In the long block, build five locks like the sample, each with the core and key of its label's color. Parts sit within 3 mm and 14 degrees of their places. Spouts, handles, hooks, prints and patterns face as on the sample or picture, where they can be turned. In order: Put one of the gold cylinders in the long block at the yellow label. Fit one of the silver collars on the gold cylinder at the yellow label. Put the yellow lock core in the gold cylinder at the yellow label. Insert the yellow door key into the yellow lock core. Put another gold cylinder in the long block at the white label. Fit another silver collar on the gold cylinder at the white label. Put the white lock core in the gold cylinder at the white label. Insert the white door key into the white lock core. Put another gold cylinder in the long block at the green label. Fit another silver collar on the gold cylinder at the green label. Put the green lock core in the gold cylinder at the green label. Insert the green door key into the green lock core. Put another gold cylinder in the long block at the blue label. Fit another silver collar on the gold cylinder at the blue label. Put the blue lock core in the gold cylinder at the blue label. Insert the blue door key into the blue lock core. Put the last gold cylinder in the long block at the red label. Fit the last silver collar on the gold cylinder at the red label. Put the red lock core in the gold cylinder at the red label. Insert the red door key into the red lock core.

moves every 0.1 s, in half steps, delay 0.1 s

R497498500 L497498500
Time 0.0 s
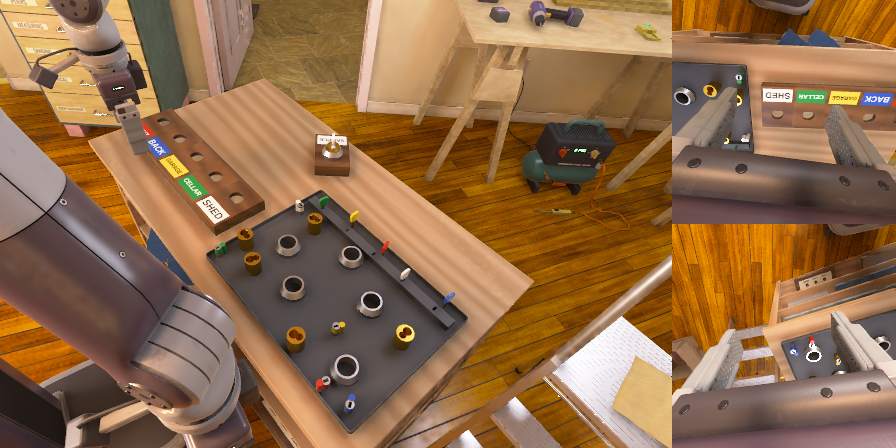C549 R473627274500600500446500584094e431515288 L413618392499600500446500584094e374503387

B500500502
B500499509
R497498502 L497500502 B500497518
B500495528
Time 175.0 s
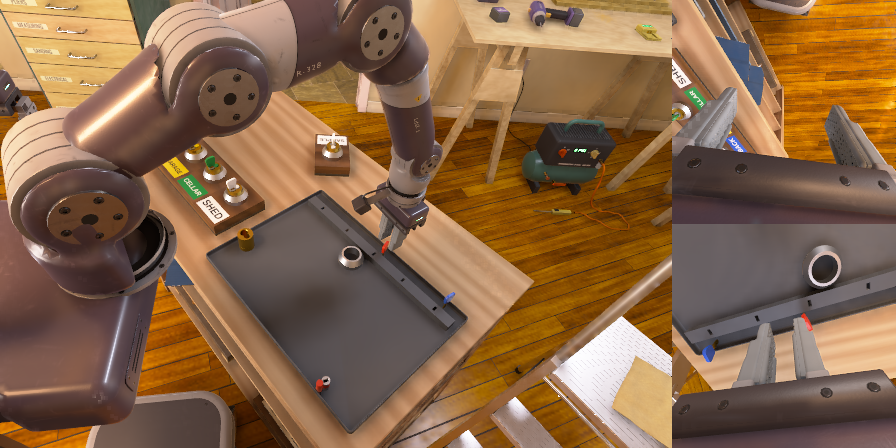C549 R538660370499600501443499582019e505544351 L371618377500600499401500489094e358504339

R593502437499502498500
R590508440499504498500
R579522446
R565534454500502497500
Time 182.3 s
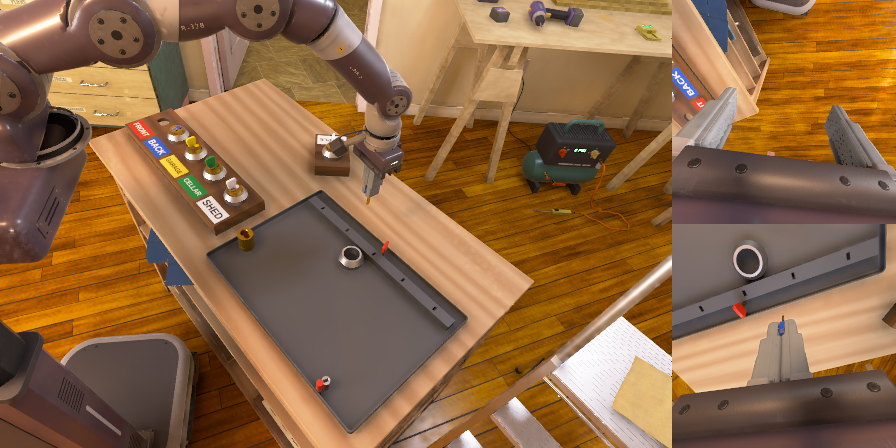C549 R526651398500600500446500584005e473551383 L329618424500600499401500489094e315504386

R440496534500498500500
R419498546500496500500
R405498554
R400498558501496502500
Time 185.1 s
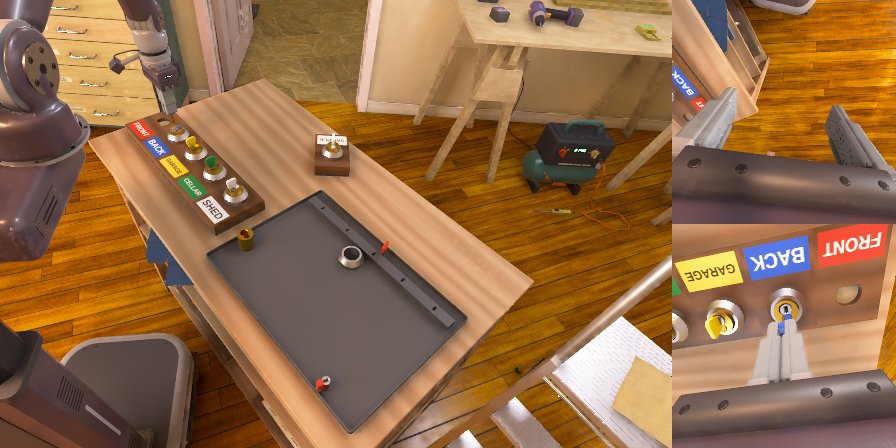C549 R402658472500600500434500575005e400542435 L328618424500600499401500489094e316504386

hold
hold
R500500500
R498502501
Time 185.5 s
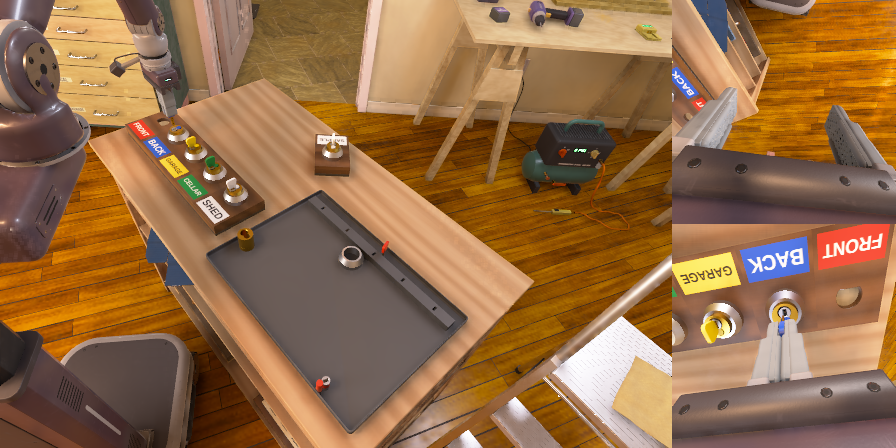C549 R401660472500600500434500575005e400543435 L328618424500600499401500489094e316504386

R497506500501500502500
R498508497
R500510497
R499510498
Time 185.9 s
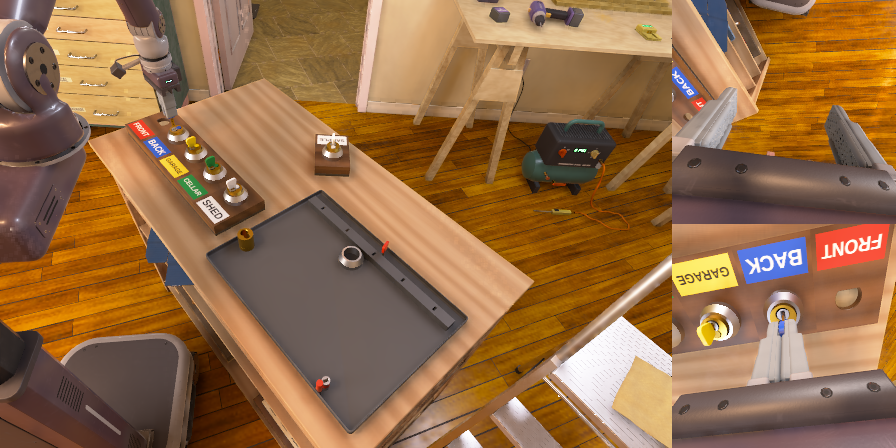C549 R401662472499600501434499575005e400544436 L328618424500600499401500489094e316504386

R499508498
R499508498
R499508498
R499510498
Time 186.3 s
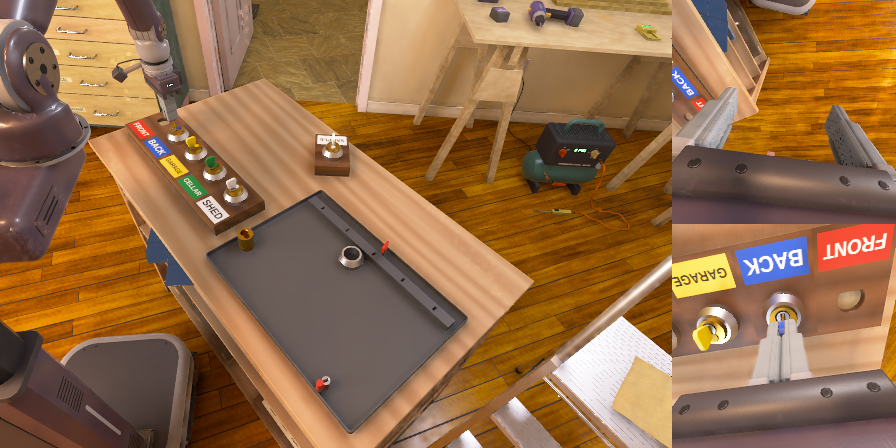C549 R401664472499600501434499575005e400546436 L328618424500600499401500489094e316504386

R499512498
R499512498
R499514498
R499514498
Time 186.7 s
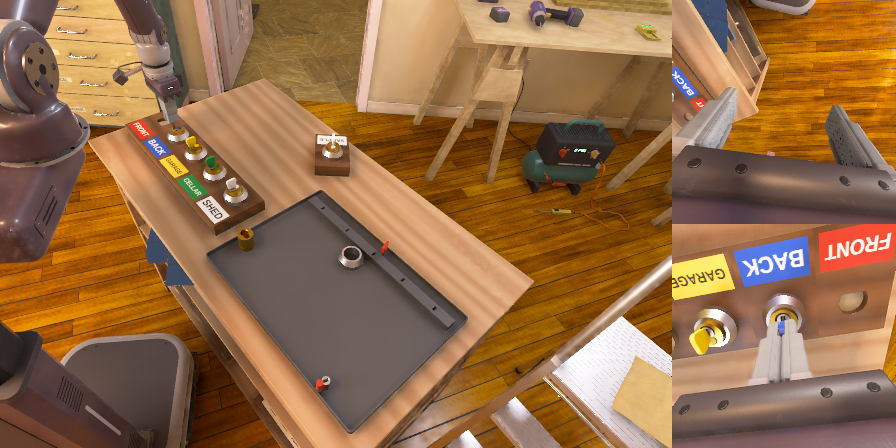C549 R401666472499600501434499575005e400548437 L328618424500600499401500489094e316504386

R499514498
R499514498
R499516498
R499516498
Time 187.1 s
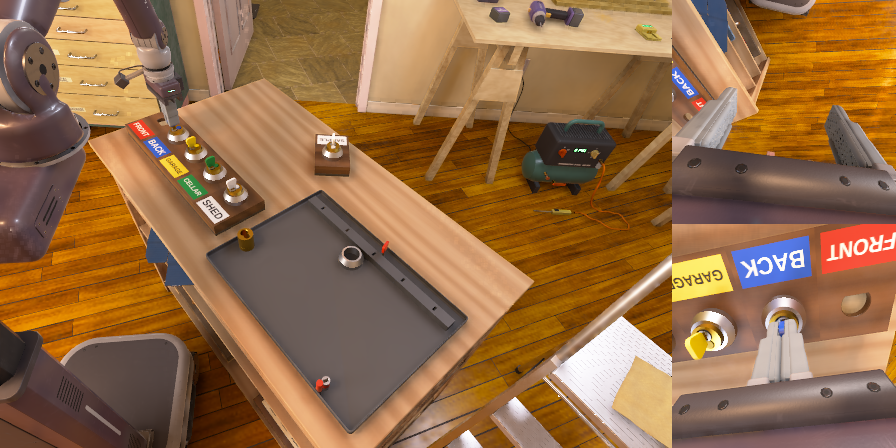C549 R401668472499600501434499575005e400550437 L328618424500600499401500489094e316504386

R499514498
R499514498
R499516498
R499512498
